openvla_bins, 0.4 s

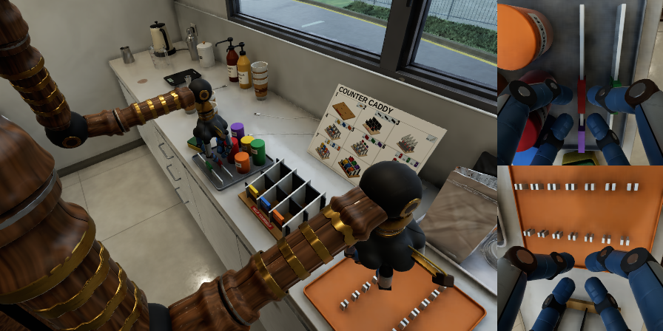R 284 207 620, 29 62 73, -94 4 34, 25, tips 0 -23 179, 22 0 178, 0 22 178, -23 0 178. L -127 -46 1164, 13 74 66, -21 68 -71, 31, tips 0 25 179, 25 0 179, 0 -26 179, -25 0 179. Base. Camera 1641, -9 -75 -65

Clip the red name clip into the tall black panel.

128 128 128 128 128 128 32 128 128 128 128 128 128 128 128 128 128 128 128 130 139 137 129 127 126 41 128 128 128 128 128 128 128 128 128 128 128 128 128 128 128
